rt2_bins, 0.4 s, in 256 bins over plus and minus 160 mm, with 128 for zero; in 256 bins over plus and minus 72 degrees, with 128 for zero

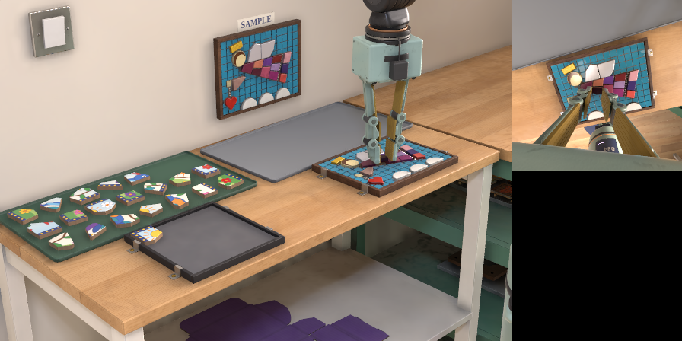R 514 -30 50, 0 0 -100, -35 -94 0, 26. Camera -598 1236 723, 71 -58 -39, -64 -76 -2

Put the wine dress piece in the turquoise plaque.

0 128 128 125 128 128 128 222
